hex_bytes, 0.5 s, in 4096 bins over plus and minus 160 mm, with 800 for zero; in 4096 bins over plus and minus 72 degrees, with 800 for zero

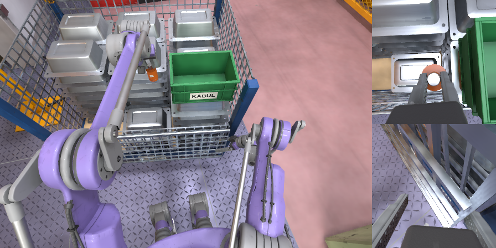R 210 1062 433, -62 76 18, 52 23 82, 80. L -155 581 602, 0 92 39, 99 -4 11, 20. Camera 1445, 0 88 48, 100 0 0

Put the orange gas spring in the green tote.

8008008008008008000008E4C164B07B98047FBFFF
